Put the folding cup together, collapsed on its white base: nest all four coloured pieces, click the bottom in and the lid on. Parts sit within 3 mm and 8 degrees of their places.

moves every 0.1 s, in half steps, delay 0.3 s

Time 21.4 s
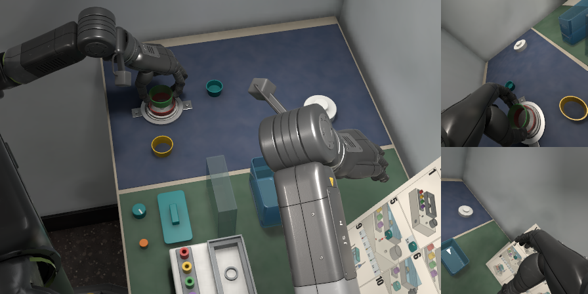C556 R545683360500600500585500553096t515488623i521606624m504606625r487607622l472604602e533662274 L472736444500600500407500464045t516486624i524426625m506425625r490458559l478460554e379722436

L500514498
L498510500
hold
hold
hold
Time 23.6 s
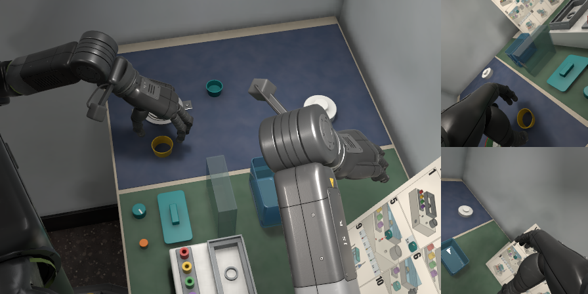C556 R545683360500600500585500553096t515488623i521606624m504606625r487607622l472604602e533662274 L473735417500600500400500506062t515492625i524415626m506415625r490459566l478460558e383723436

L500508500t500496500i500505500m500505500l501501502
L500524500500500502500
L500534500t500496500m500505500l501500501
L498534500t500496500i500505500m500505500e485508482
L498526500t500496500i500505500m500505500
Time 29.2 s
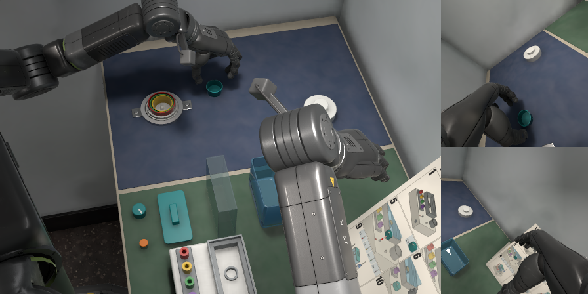C556 R545683361500600500585500553096t515488623i521606624m504606625r487607622l472604602e533662274 L500735457499600500407499464055t515489625i524419625m507418625r490459564l478460558e406719441

L498508500t500495500i500505500m500505500
L498522500500500498500
L498534498i500505500m500505500
L498532498t500496500i500505500m500505500
L498526498t500496500i500505500m500505500
L498516500t500496500i500505500m500505500
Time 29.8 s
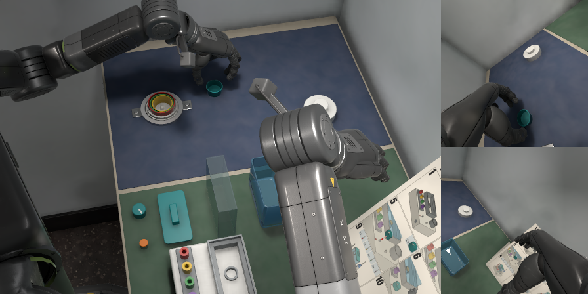C556 R545683360500600500585500552096t515488623i521606624m504606625r487607622l472604602e533662274 L500738457500600500407500464049t515485625i524422625m507422625r490460566l479460559e405720441

L498510500t500495500i500505500m500505500
Lt500495500i500505500m500505500
Lt500495500i500505500m500505500
Lt500498500i500505500m500505500
Lt500497499i500501499m500501499
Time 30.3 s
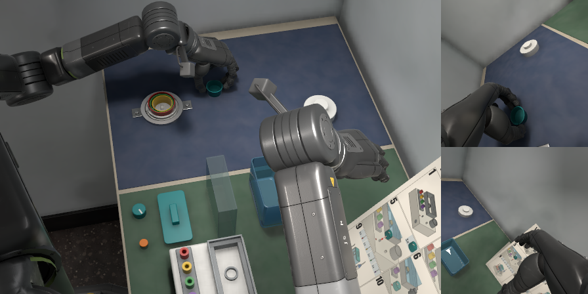C556 R545683360500600500585500553096t515488623i521606624m504606625r487607622l472604602e533662274 L499744457500600500407500464036t515480625i524429625m506429625r490460566l479460559e404721439

Lt500492498i499502499m500502499r500500498l500500499
Lt501491498r500500497l500500497
Li499503500m500503499
Lr500500497
L498496498i500504499m500504499r500500497l501499498
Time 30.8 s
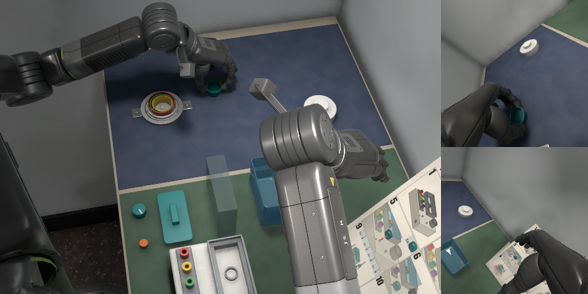C556 R545683360500600500585500553096t515488623i521606624m504606625r487607622l472604602e533662274 L499744457500600500407500464031t515478625i524432625m507432625r490460566l479460559e403721439

hold
hold
Lr500499498l500500498
hold
hold
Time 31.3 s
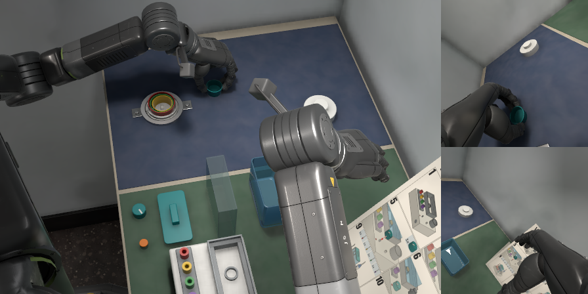C556 R545683361500600500585500553096t515488623i521606624m504606625r487607622l472604602e533662274 L499744457500600500407500464030t515477624i524432625m507432625r490460561l479460555e403721439

L495474497
L489452494
L471432487
L449432474e477496510
L423450464
L407478457
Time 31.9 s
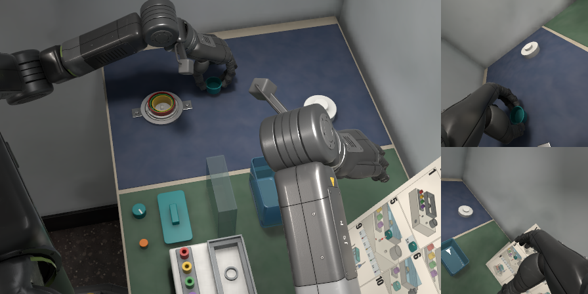C556 R545683361500600500585500553096t515488623i521606624m504606625r487607622l472604602e533662274 L499740457500600500407500464030t515477624i524432625m507432625r490459559l479460553e404720440

L405504455
L414518458
L436526468
L458528479
L480520491
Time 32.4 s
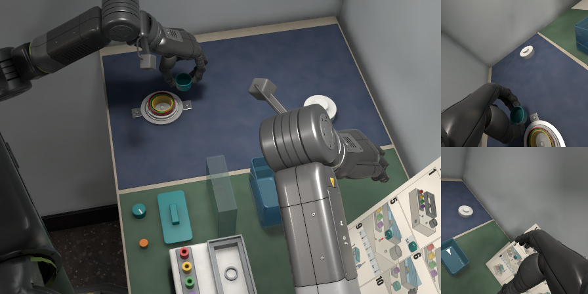C556 R545683360500600500585500553096t515488623i521606624m504606625r487607622l472604602e533662274 L481731448501600501407501464030t515477624i524432625m507432625r490459559l479460553e390721440

L493508497
hold
L500498500498500500500
hold
hold
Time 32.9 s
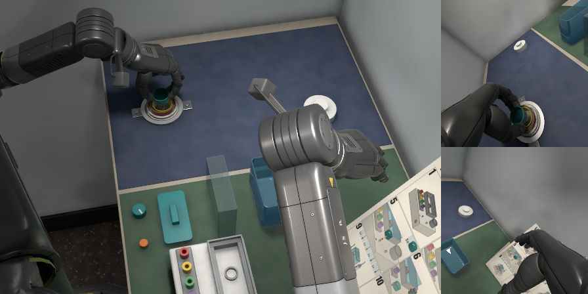C556 R545683360500600500585500552096t515488623i521606624m504606625r487607622l472604602e533663274 L471736444500600500407501464030t515477624i524432625m507432625r490459559l479460553e378722436

hold
hold
hold
L500500500
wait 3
L501504496
L501508494502500500500
L499514496
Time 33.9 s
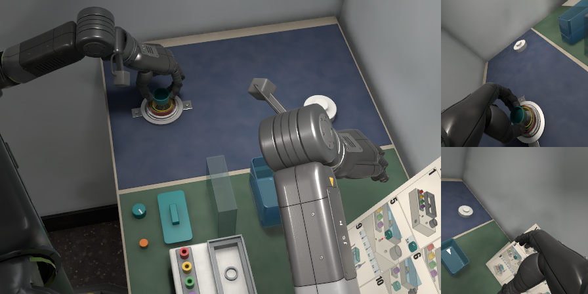C556 R545683360500600500585500553096t515488623i521606624m504606625r487607622l472604602e534663274 L471736444500600500407500464030t515477624i524432625m507432625r490459559l479460553e378722436

L498514498
L498514502
L498510502
L498504502
hold
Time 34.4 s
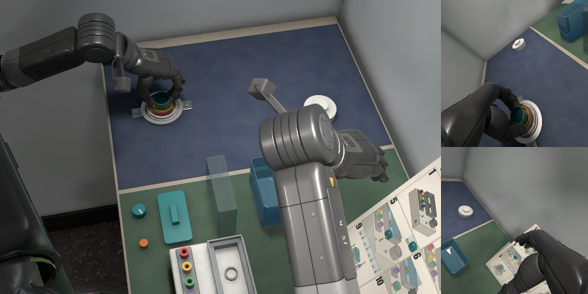C556 R545683360500600500585500553096t515488623i521606624m504606625r487607622l472604602e534663274 L471739443500600500407500464030t515477624i524432625m507432625r490459559l479460553e377722435

hold
hold
L498500500500498502500t500497500i500502500m500502500
Lt500501500i500501500m500501500
L500498498i500499500m500499500
L500498498t500501500i500498500m500498500
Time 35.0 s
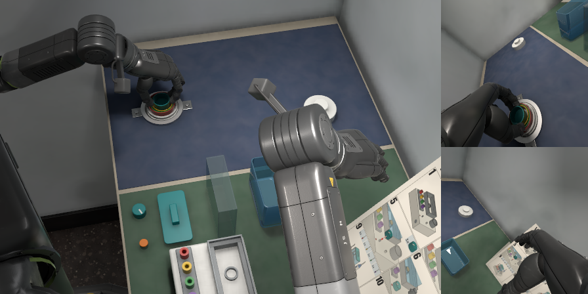C556 R545683360500600500585500553096t515488623i521606624m504606625r487607622l472604602e533663274 L471740444500600500407501464030t515477624i524432625m507432625r490459559l479460553e376723435

L500490500t500502500i500497500m500497500
L500484500t500503500i500496500m500497500
L498480502t500506500i500493500m500492500r500500502l500500502
L496482503t500504500r500500503
Lr500500504
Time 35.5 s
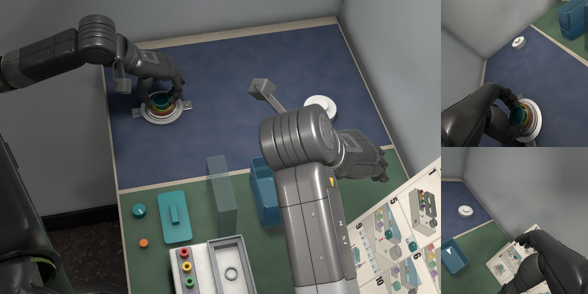C556 R545683360500600500585500553096t515488623i521606624m504606625r487607622l472604602e534663274 L471740444499600500407500463034t515479625i524430625m507430626r490459559l479460553e377723435

L498494500r500499503l500500502
Li499499500r500500502
L500498498r500500502l500500502
L500498498l500500502
Lt505498500i500496500
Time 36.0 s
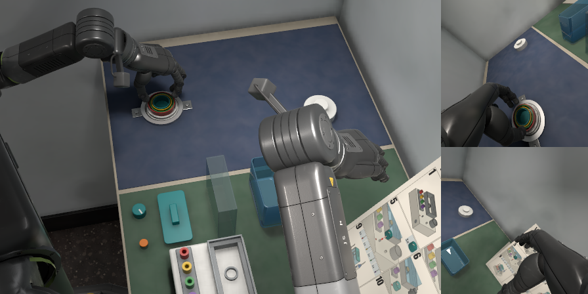C556 R545683360500600500585500553096t515488623i521606624m504606625r487607622l472604602e534663274 L471736444500600501407500463046t515484624i524423625m507422626r490459563l478460556e378722436

Lt530483498i501481499m500489502r500503505
Lt550461486i503458491m499464500r498493534l500502513
Lt549441468i503443476m498442489r495453555l493482540
Lt521433456i502454474m498440477r492407536l483439541
Lt491443459i500477483m498459477r494406504l481418514
Lt488469476i500493493m499481485l485436492
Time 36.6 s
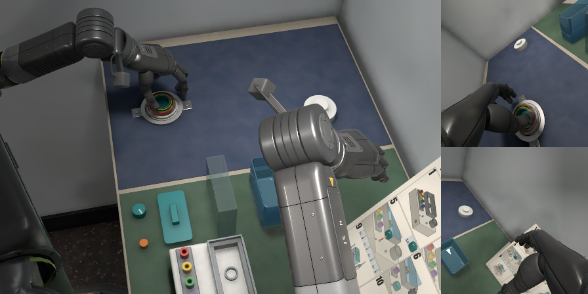C556 R545683360500600500585500553096t515488623i521606624m504606625r487607622l472604602e534663274 L471736444500600501407500463050t554462620i525394622m506400628r490461584l479462565e378722436

Lt493490492i499502502m500496496l495473486
Lt499508506i494522518m499520514r500505503l499496497
Lt494522514i490556528m499568520r502543517l502520512
Lt482535513i492580522m501599489r505587499l512561508
Lt469543503i497568508m502583460r507587462l518576480
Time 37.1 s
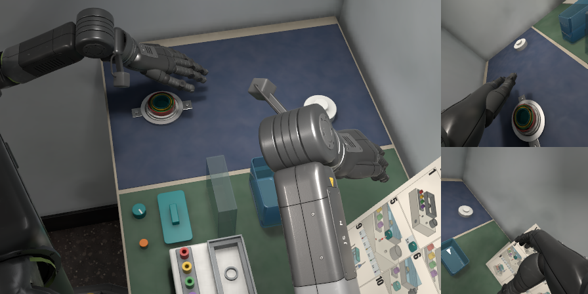C556 R545683360500600500585500553096t515488623i521606624m504606625r487607622l472604602e534663274 L471736444500600501407500463029t561399574i526361602m504349605r483361603l459381590e378722436

Lt470537494i500539498m504543451r506556451l515558461
Ll509522461
Li500504499
Lt493504497r500500494l501500493
L500504500t497502498r500499495
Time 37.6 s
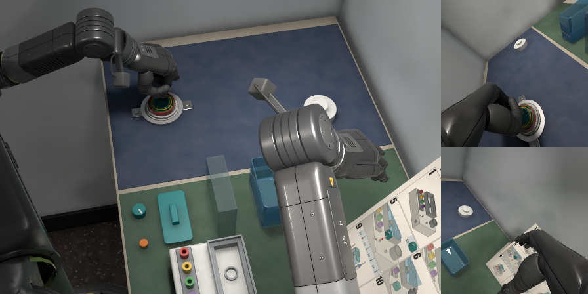C556 R545683360500600500585500553096t515488623i521606624m504606625r487607622l472604602e534663274 L471736444500600501407500463000t530447585i517451625m506455580r490460576l477461572e378722436

L500514500498502498500t497501498
L500524500t499501498
L500526498
L500524498t500500499
L500520498
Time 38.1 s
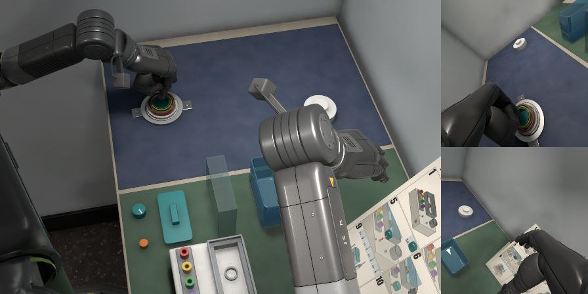C556 R545683360500600500585500553096t515488623i521606624m504606625r487607622l472604602e533663274 L471738444500600500407500464000t521456581i517451625m506456575r490460567l478462560e377722436

L500516500
L500514500
L500516500
L498522498
L496528499
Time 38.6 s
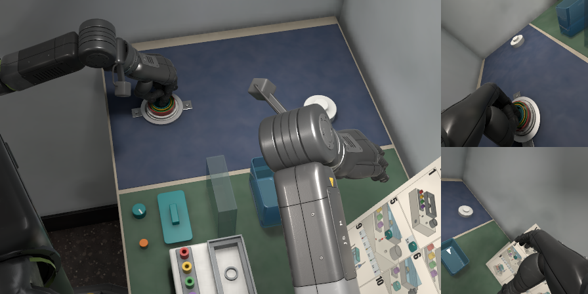C556 R545683360500600500585500553096t515488623i521606624m504606625r487607622l472604602e533663274 L471743444500600500407500464000t521456580i517452625m506456575r490460566l478462560e375723434

L496532499i499497501
L496534499
L493536497
Li499494502
hold
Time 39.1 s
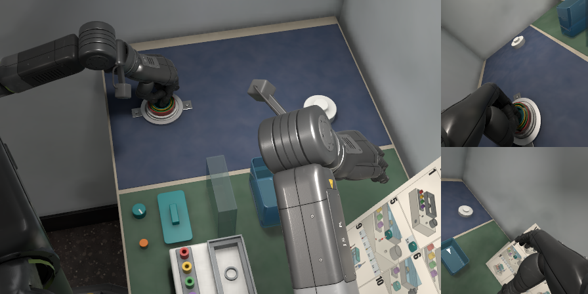C556 R545683360500600500585500553096t515488623i521606624m504606625r487607622l472604602e533662274 L472744445503600501407503464000t521456580i518456623m506456575r490460566l478462560e375723433

L491528497
L491514497
L493498497i499494502
L496478499i499493502
L496462501i499493502
L498450500i499498501
L498462498i500501500
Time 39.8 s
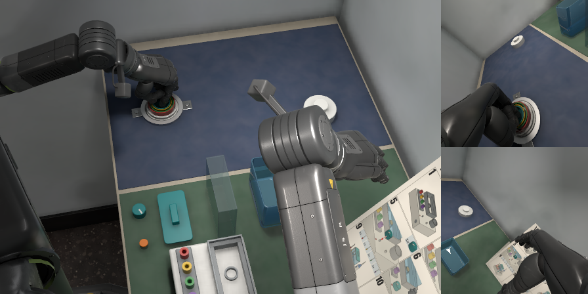C556 R545683360500600500585500552096t515488623i521606624m504606625r487607622l472604602e533663274 L471744444501600500407501464000t521456580i517453624m506456575r490460566l478462560e375723433

L500478498
hold
hold
hold
Lt500500502i500496501
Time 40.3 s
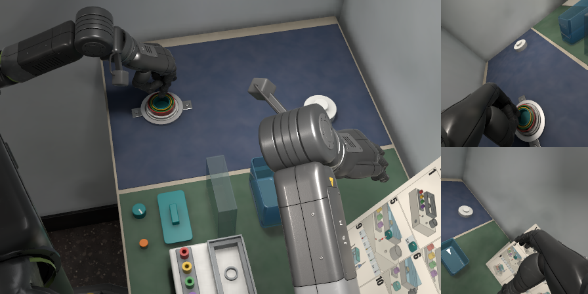C556 R545683360500600500585500553096t515488623i521606624m504606625r487607622l472604602e534662274 L471736444500600500407500464000t521456580i517452625m506456575r490460566l478462560e377721437

Lt499502517i498482504m499499511
Lt497518538i501462504m498489532
Lt495546541i504451501m499461547
Lt495551527i505460498m501441538l501499500
Li506471495m502452519
Lt499519498m502471503
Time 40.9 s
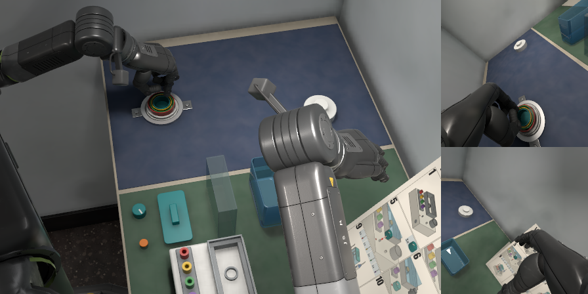C556 R545683360500600500585500553096t515488623i521606624m504606625r487607622l472604602e533662274 L471736444500600500407500464006t519463607i517431629m505453596r490460566l478462560e378721437

Lm500489500
Lt500504499m500494500
hold
hold
L516482499500498500500t500489501i500505500m500506500
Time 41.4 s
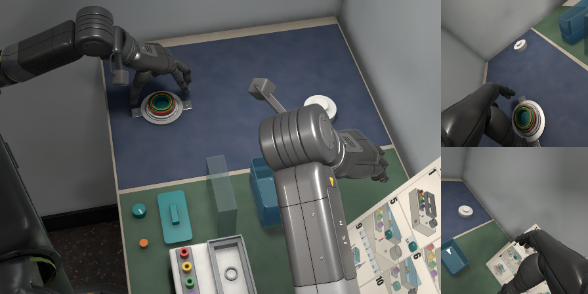C556 R545683360500600500585500553096t515488623i521606624m504606625r487607622l472604602e534663274 L471736444500600499407500464096t515511623i523397625m506395625r490459566l479461560e378721437

L536466500i500510500m500512500
L567466499502496500500t500488501i500510500m500512500
L591478499t500489500m500512500
L607490498500496500500t500494500i501507499m500512500
L611494497t500494500i501504500m500505500
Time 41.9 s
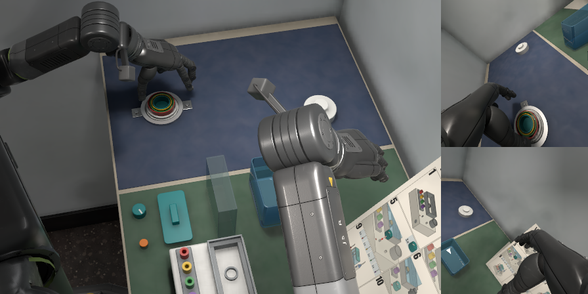C556 R545683360500600500585500552096t515488623i521606624m504606625r487607622l472604602e533662274 L475732444500600500407500463084t515502624i523405627m506402625r490459566l479461560e382721438

L613498497500498500500t500495500i500504500m500505500
L613498497502498498500t500498500i499500500m500501500
L613498497502496498500t500495500i500502500m500503500r500500498l500500498
L613498497t500499500m500501500r500500499l500500499
L613498499500496498500t500498500i500501500m500501500
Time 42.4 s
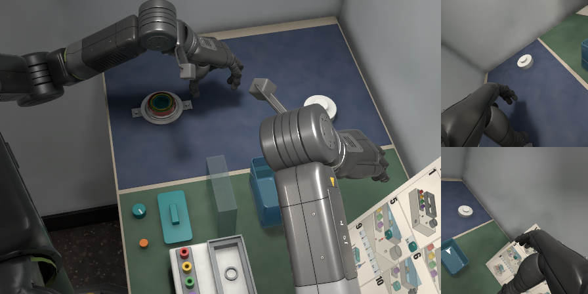C556 R545683360500600500585500552096t515488623i521606624m504606625r487607622l472604602e534662274 L502730444499600499408499461065t515493624i524412626m506414625r490459566l479461560e409721438

L611498499t500494500i500503500m500503500r500500498l500500499
L613498497t500501500i500502500m500501500r500500501l500500501e592448478
L613498497502496498500t500501500e588436483
L608500500m500499500
L595504500502496498500m500499500
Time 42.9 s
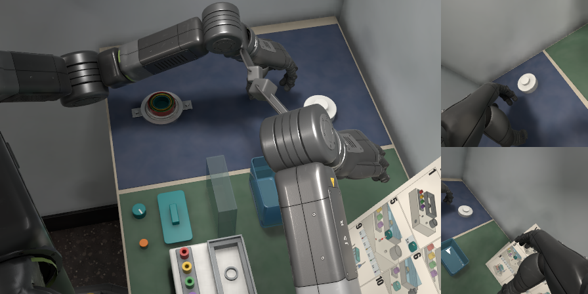C556 R545683360500600500585500552096t515488623i521606624m504606625r487607622l472604602e534662274 L531730444500600499409499459057t515488624i524415626m506417625r490460565l478461558e434714433

L575508499
L553510501500496498500
L527508502
L509502503500498498500
hold
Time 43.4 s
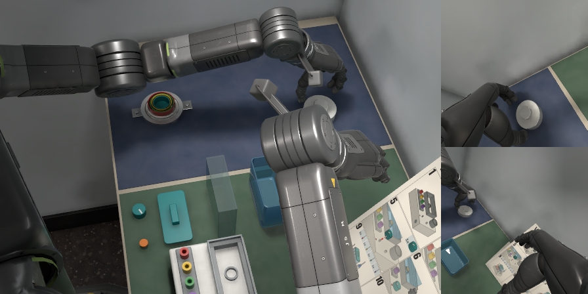C556 R545683360500600500585500552096t515488623i521606624m504606625r487607622l472604602e533662274 L555731443499600500410500457060t515490624i524415626m506416625r490460566l478461560e455698427

hold
L496500501
hold
hold
L494498501
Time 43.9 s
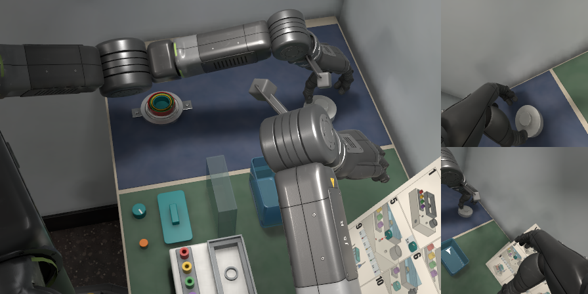C556 R545683360500600500585500553096t515488623i521606624m504606625r487607622l472604602e533662274 L557732444500600500410500455060t515490624i524415626m506416625r490460566l478461560e458695425

hold
hold
hold
L498514498t500497500i500502500m500503500
L498528498t500495500i500505500m500505500
L495536497m500505500
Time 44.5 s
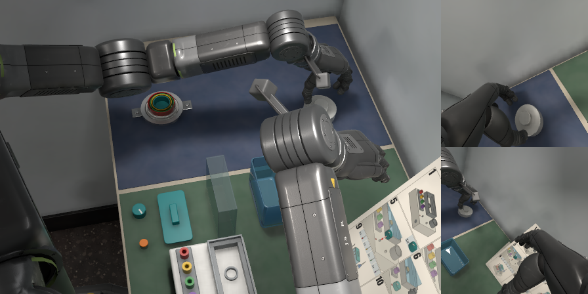C556 R545683360500600500585500552096t515488623i521606624m504606625r487607622l472604602e533662274 L557732444500600500411500455060t515490624i524415626m506416625r490460566l478461560e457696425

L498530498t500496500i500505500m500505500
L496522501t500496500i500505500m500505500
L498512500t500496500i500505500m500505500
Lt500496500i500505500m500505500
L498502500t500496500i500506500m500505500
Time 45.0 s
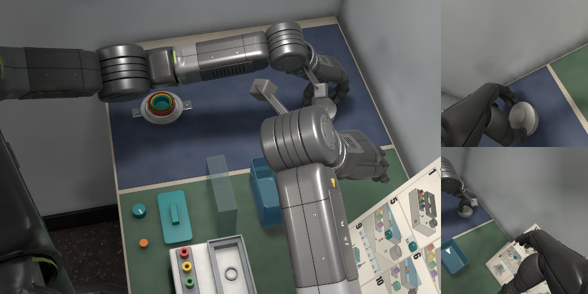C556 R545683360500600500585500552096t515488623i521606624m504606625r487607622l472604602e533662274 L557739443500600500410500455049t515485624i524421626m506422625r490460566l478461560e457698423

Lt500496500i500506500m500505500
Lt500496500i500506500m500505500
L496498501t500496500i500506500m500505500
Lt500495500i500506500m500505500
Lt500495500i500506500m500505500
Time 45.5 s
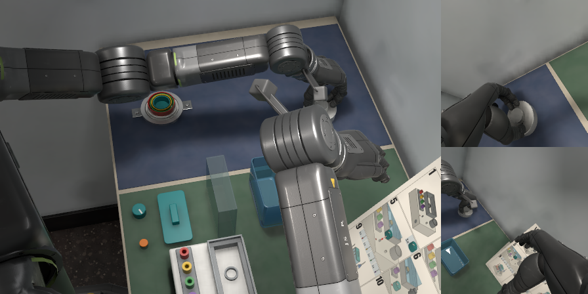C556 R545683360500600500585500553096t515488623i521606624m504606625r487607622l472604602e533662274 L557741443500600500410500455036t515480624i524429626m506430625r490460566l478461560e457698423

Lt500495500i500506500m500503500
Lt500497499i500502499m500502499
L494484501t500492498i499503498m500503498r500500498l501500498
L488462500t501489497i499503498m500504498r500500497
L470440501i499504499l501500497
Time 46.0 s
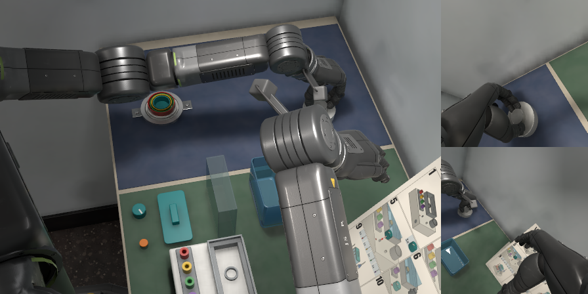C556 R545683360500600500585500553096t515488623i521606624m504606625r487607622l472604602e533662274 L557740443500600500410500455027t515477625i524436626m506435626r490460566l478461560e457698423

L440436502500502500500i499505499r500500497l501500497
L407452504500504500500t500491498r500500497
L387474503m500505499r500500497l500500498
L377492503498504500500r500500497l500500498e404554545
L376498501498504502500
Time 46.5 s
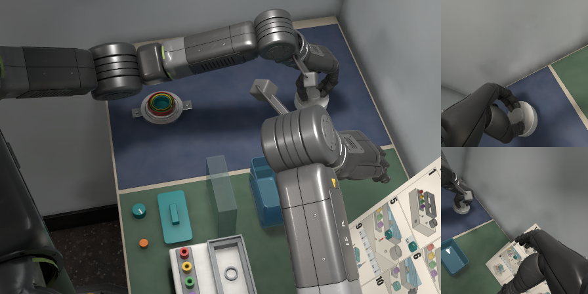C556 R545683360500600500585500553096t515488623i521606624m504606625r487607622l472604602e533662274 L549730443500600501410501456026t516475624i524436625m506434625r490460563l479461556e453701427

L374500501498504502500m500505498r500499497l500499498
L376500501498504502500
L375500503
L375498503498504502500r499499498l500499498
L374500501
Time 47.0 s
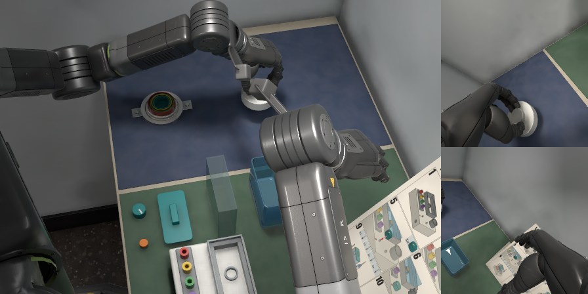C556 R545683360500600500585500553096t515488623i521606624m504606625r487607622l472604602e533662274 L520728444501600500409501459025t515476624i524436625m506435626r490459559l479460553e429714437

L376500501500504500500
L380502500500504500500
L387506501r500498499l500499500
L405514502498504502500
L427522500498504502500
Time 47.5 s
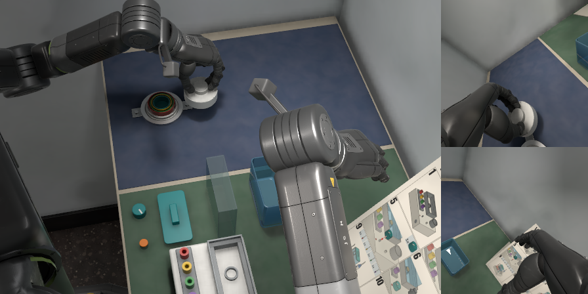C556 R545683360500600500585500553096t515488623i521606624m504606625r487607622l472604602e533662274 L490728444501600500408501461025t515476624i524436625m506435625r490458556l478459551e402719442

L457520499
L482510499
hold
hold
hold
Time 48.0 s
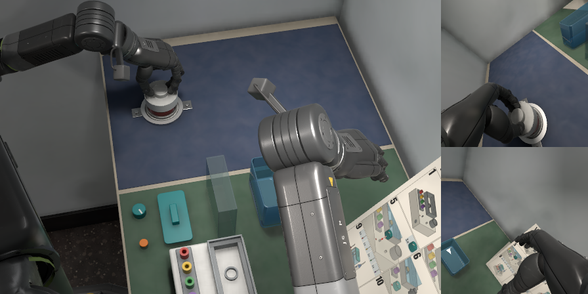C556 R545683360500600500585500553096t515488623i521606624m504606625r487607622l472604602e533662274 L471732444500600500407500464025t515476624i524436625m506435625r490457556l478458551e378717442

hold
hold
L500500498
hold
hold
L500498500
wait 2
L500504498t501485497i499507498m500507497r500501501
L499512496502500500500t501479494i499510497m499510496
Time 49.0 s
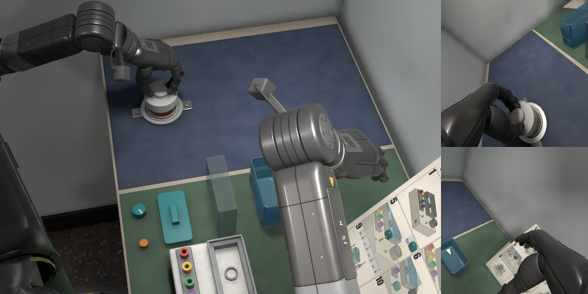C556 R545683360500600500585500553096t515488623i521606624m504606625r487607622l472604602e533662274 L472733444500600500407500464026t515476624i524436625m506435625r490457556l478458551e378717442

L499518496t501478494i499511497
L500520498m499511496r500499500
L500518500m500511496r500499499
L500516500
L498514500
L500512500
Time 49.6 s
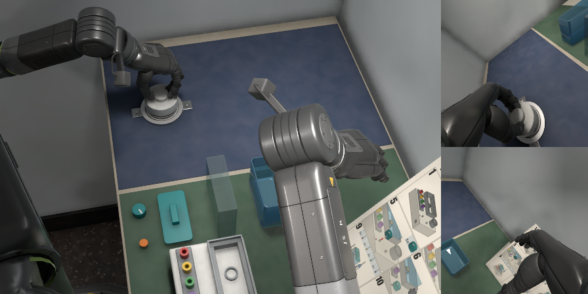C556 R545683360500600500585500553096t515488623i521606624m504606625r487607622l472604602e533662274 L472736444500600500407500464024t515475624i524437625m505435625r490457556l478458551e377718441

L500514500
L500518500
L498526500
L498532500
L498534500
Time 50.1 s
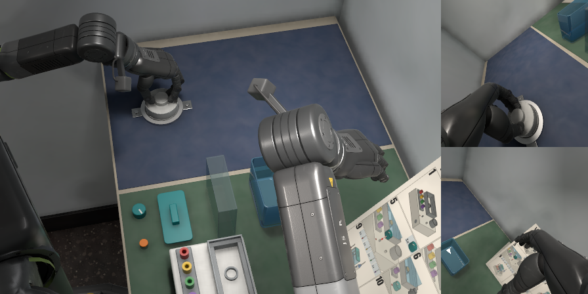C556 R545682360500600500585500553096t515488623i521606624m504606625r487607622l472604602e533662274 L472739444501600501407501464024t515475624i524437625m506436625r490457556l478458551e376718439

hold
L498536500
L498534500
L498522500
L498510500
L498498500
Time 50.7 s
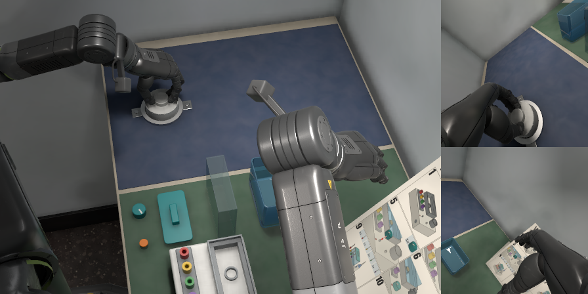C556 R545682360500600500585500552096t515488623i521606624m504606625r487607622l472604602e533662274 L472739444501600501407501464024t515476624i524437625m506436625r490457556l478458551e376718439

L498488500
L498488498
hold
hold
L500496500
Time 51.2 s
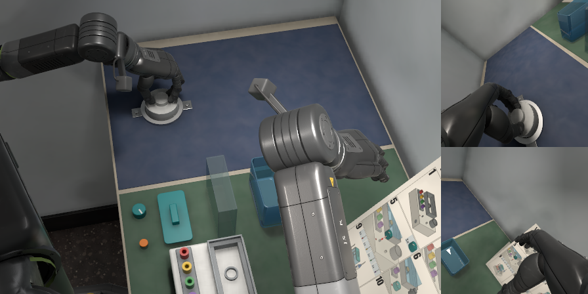C556 R545683361500600500585500552096t515488623i521606624m504606625r487607622l472604602e533662274 L472739444500600500407500464024t515475624i524437625m506436625r490457556l478458551e376718440

hold
L500500500
L500506500
L500508498
hold
hold
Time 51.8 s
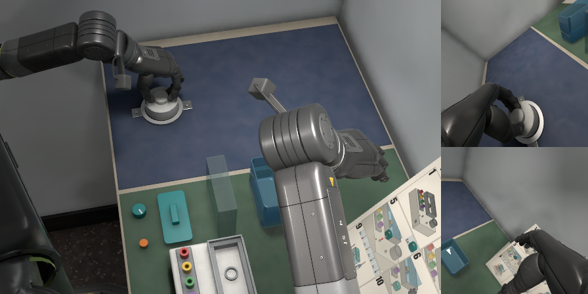C556 R545683361500600500585500553096t515488623i521606624m504606625r487607622l472604602e533662274 L472738444500600500407500464024t515475624i524437625m506436625r490457556l478458551e376718440

hold
Lt501489498i499505499m500505498
Lt500501500i500501500m500501500
Li500499500m500499500
L498494500t500501500i500498500m500498500
L498480500t500501500i500497500m500497500
L500460500t500502500i500497500m500497500
L500434500t500507500i500489500m500491500r500502504l501502502
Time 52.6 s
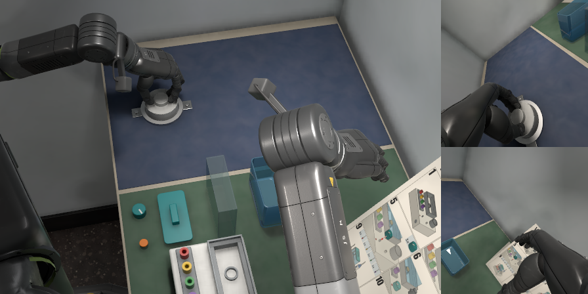C556 R545683360500600500585500553096t515488623i521606624m504606625r487607622l472604602e533662274 L472739444500600500407500464028t515478624i524436626m506434626r490457556l478458551e376718440

L500412500t500512500i500485500m500486500r500501503l500501503
L500400500t500516500i499481500m500482500r500502507l501502505
L500400498t500518500i499482500m500482500r500500504l500501503
L498414498i499486500m500486500r500500504
L498436498t500507500r500500502l500500502
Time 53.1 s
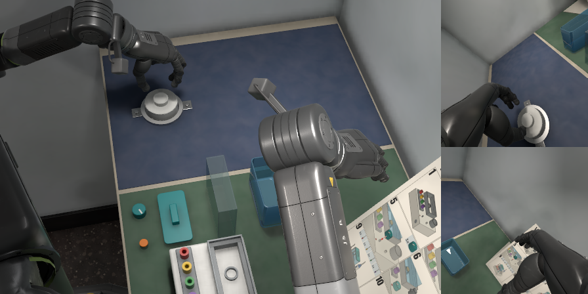C556 R545683360500600500585500552096t515488623i521606624m504606625r487607622l472604602e533662274 L472725444500600501407500464049t515486624i524423626m506422626r490458559l478459553e380715444

L500464500r500500502
Lr500500502
L500498498r500500502l500500502
Lr500501501
Lr500501501
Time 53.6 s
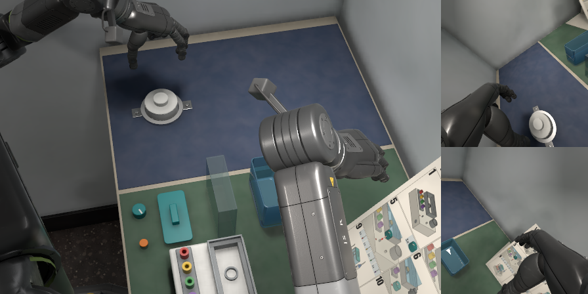C556 R545683360500600500585500553096t515488623i521606624m504606625r487607622l472604602e533662274 L472709444500600501407500464080t515501625i523406626m506406626r490459564l478460557e390709451

Ll501501501
hold
hold
hold
hold
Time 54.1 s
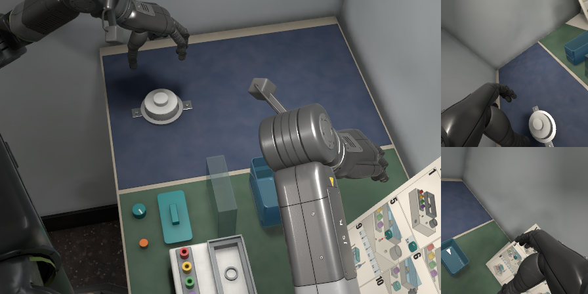C556 R545683361500600500585500553096t515488623i521606624m504606625r487607622l472604602e533662274 L472709444500600500407500464080t515501625i523406626m506406626r490460566l478461559e390709451

hold
hold
